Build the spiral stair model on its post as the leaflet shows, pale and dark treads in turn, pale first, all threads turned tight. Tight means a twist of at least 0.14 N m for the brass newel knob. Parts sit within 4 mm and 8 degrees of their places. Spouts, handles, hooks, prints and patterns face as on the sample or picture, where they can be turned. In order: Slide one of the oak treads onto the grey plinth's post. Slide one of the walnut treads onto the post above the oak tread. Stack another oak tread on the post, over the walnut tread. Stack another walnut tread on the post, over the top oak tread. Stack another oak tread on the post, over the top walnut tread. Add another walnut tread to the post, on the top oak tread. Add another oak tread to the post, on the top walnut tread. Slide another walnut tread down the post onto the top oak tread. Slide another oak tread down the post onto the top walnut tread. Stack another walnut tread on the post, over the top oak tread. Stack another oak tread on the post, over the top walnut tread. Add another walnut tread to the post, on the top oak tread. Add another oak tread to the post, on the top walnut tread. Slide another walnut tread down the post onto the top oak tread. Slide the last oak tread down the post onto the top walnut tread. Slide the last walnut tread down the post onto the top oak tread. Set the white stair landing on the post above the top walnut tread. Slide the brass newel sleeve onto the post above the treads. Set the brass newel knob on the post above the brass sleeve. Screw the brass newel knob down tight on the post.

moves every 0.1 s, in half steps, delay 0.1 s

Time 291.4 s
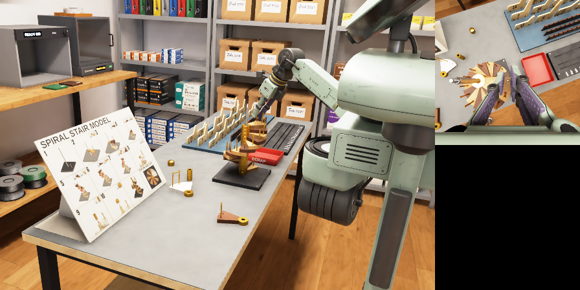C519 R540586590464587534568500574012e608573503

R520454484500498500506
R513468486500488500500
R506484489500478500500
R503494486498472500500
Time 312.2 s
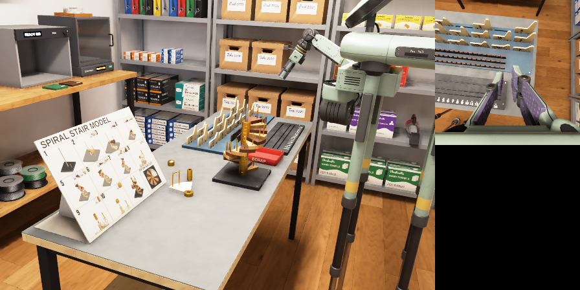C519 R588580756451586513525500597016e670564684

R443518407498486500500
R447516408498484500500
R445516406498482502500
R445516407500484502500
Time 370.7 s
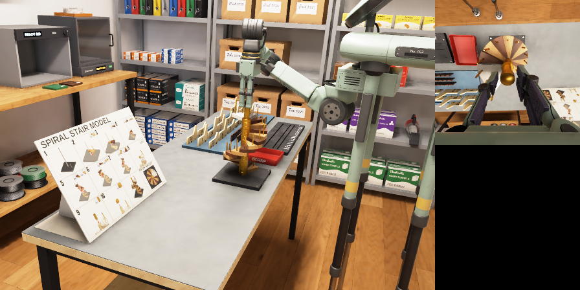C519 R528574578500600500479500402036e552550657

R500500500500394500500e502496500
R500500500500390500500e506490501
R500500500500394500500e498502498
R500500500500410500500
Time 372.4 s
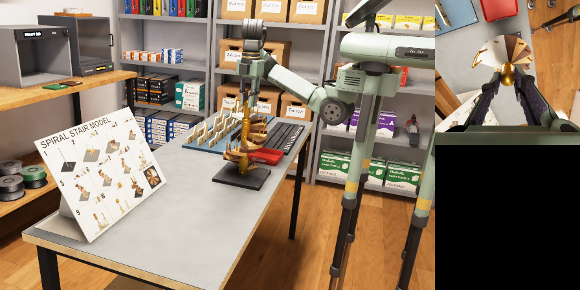C519 R528574578500600500579500439026e550554656

R500500500500556500500
R500500500500578500500e529456510
R500500500500596500500
R500500500500604500500
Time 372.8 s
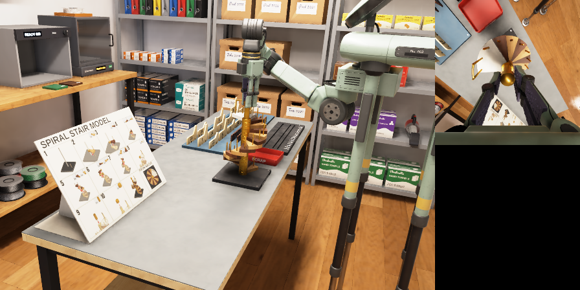C519 R528574578500600500544500410026e553549658

R498500500500604500500e526466501
R498500500500604500500e513484498
R498500500500606500500e502496498
R498500500500604500500e496504499
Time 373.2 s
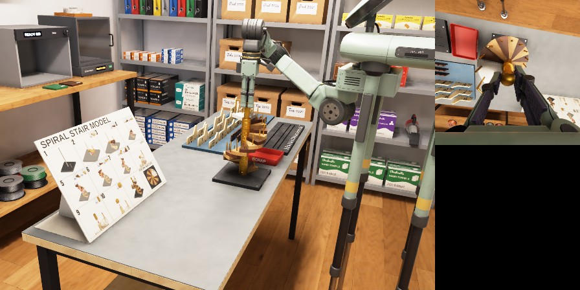C519 R529574578500600500458500409026e559541659

R498500500500604500500e494506499
R498500500500604500500e502496500
R498500500500604500500e502496500
R498500502500604500500e498504500
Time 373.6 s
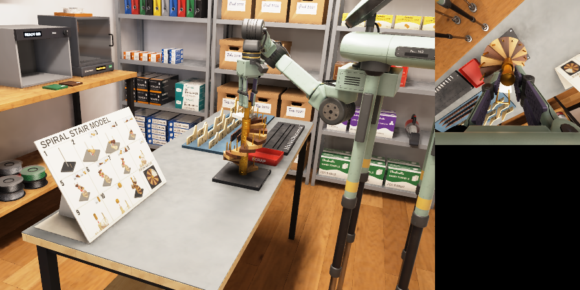C519 R529574578500600500406500465026e559541659

R498500502500604500500e498502500
R498500502500606500500e500500500
R498500502500606500500e496504499
R500500502500606500500e502498500
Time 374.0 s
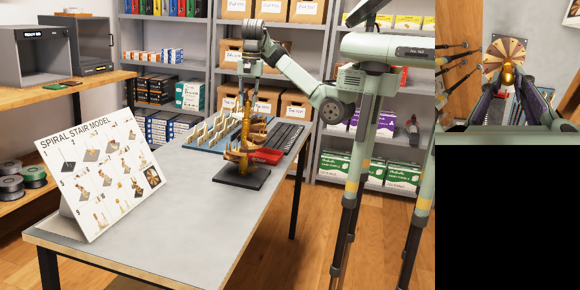C519 R528574578500600500409500542026e558541659

R500500502500606500500e504496501
R500500502500604500500e498502500
R500500502500606500500e496506499
R500500502500606500500e498502500
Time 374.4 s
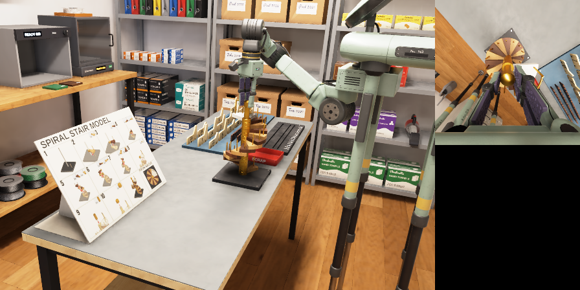C519 R528574578500600500466500594026e559541659

R500500502500604500500e500500500
R500500502500606500500e502498500
R500500502500602500500e504496501
R500500502500588500500e496504499
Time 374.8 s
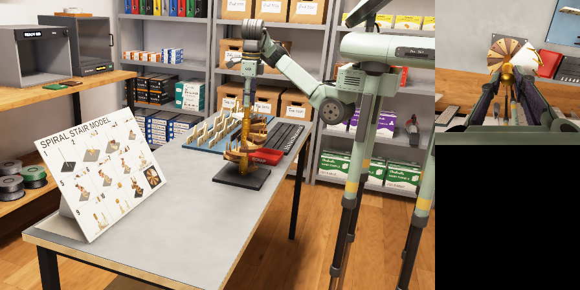C519 R528574578500600500533500595026e559541659

R500500502500570500500
R500500500500546500500e506494501
R500500500500528500500e494508499
R500500500500526500500e488516500
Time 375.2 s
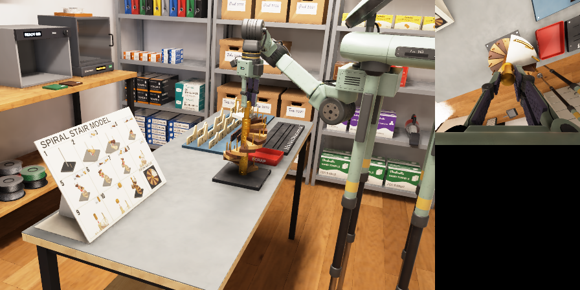C519 R528574578500600500573500569026e559541659

R500500500500530500500
R500500500500532500500
R500500500500530500500
R500500500500530500500e506492499
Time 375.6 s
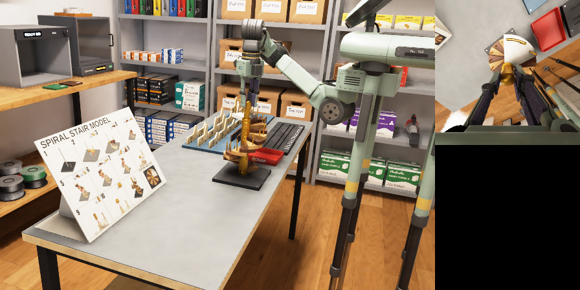C519 R528574578500600500586500550026e560540659

R500500500500532500500e496504499
R500500500500528500500e488514500
R500500500500520500500
R500500500500510500500
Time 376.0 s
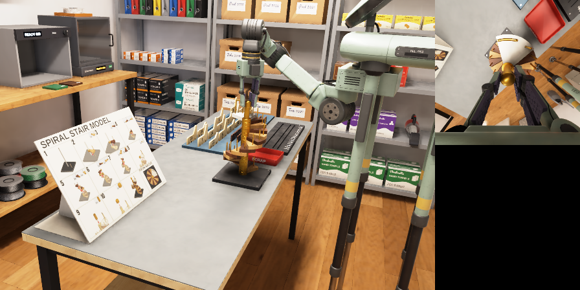C519 R528574578500600500594500534026e559541659

hold
hold
R500500500500508500500
R500500500500514500500
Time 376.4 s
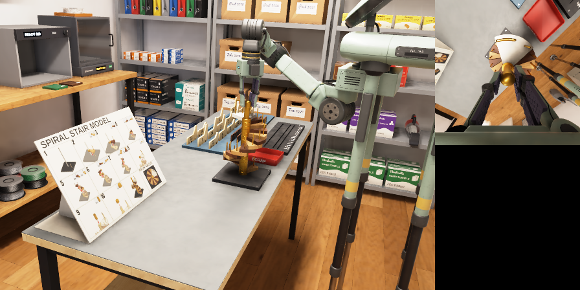C519 R528574578500600500596500529026e559540659

R500500500500514500500
R500500500500514500510
hold
hold
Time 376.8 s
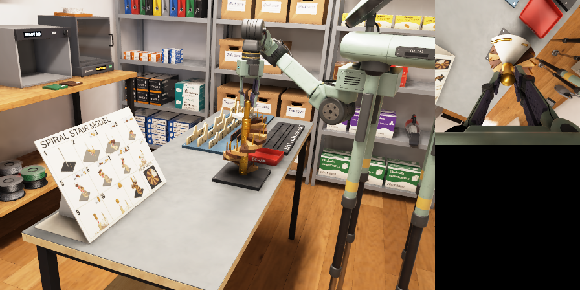C519 R528574578500600500598500521031e560539659

hold
R500500500500496500500
R500500500500474500500e486518499
R500500500500444500500
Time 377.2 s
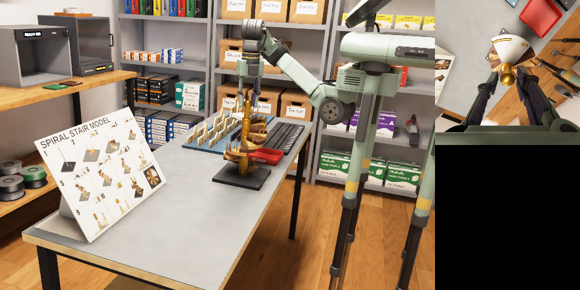C519 R528574578500600500596500529036e559540659

R500500500500416500500
R500500500500398500500e461550490
R500500500500392500500e477532493
R500500500500390500500e489514494
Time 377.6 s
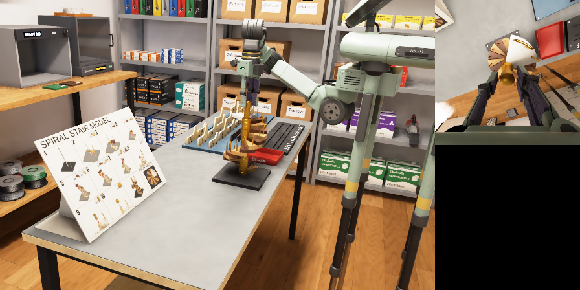C519 R528574578500600499555500584036e553549658

R500500500502386500500e495506497
R500500500500390500500e500498498
R500500500500388500500e504494501
R500500500500390500500e500498500
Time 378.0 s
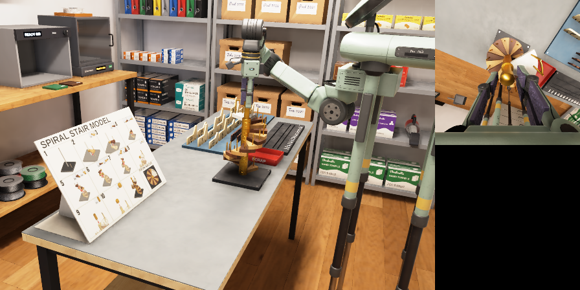C519 R528574578500600500474500596036e553549657

R500500500500408500500e504494501
R500500500500426500500
R500500500500458500500
hold
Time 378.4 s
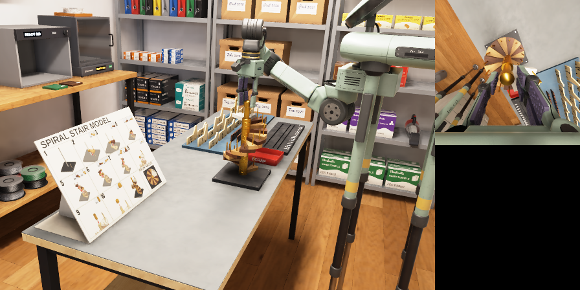C519 R528574578500600500428500569036e552550657

hold
R502498500500502500464
hold
R500500500
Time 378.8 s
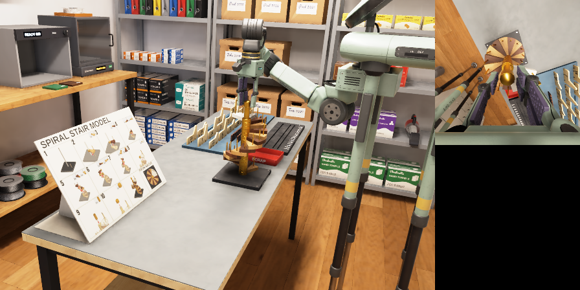C519 R528574578500600500428500569032e552550657

hold
hold
hold
hold
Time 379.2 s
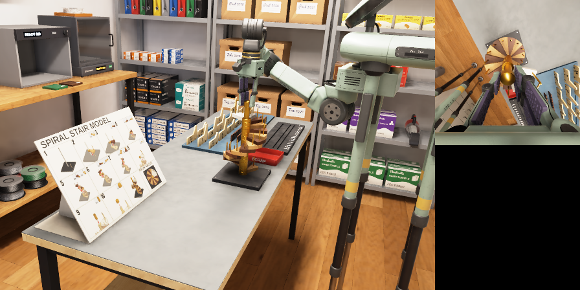C519 R529574578500600500428500569026e552550657

hold
R498500502500508500500
R498500502500518500500
R498500502500528502500
R500500500500494500500
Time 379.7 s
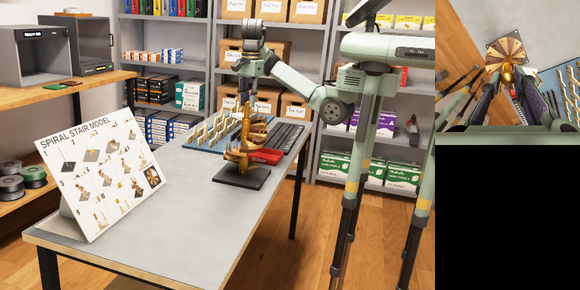C519 R528574578501600499436501577026e553549658

hold
hold
hold
hold
R500500500500506500500
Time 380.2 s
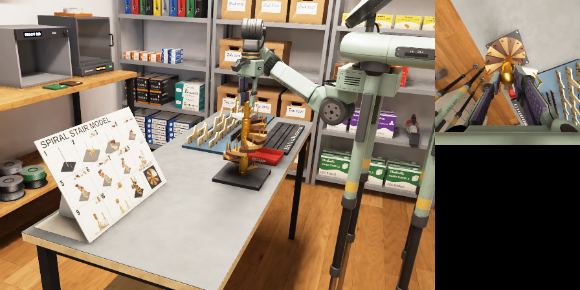C519 R528574578501600499430501572026e552550657

R500500500500516500500
R500500500502524500500
R500500500502528500500
R500500500500524500500
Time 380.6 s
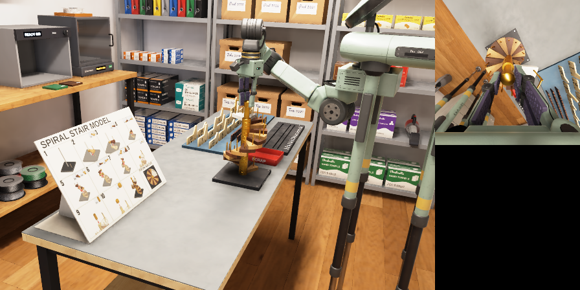C519 R528574578501600500442501581026e554547658

R502500502500520500500
hold
hold
hold
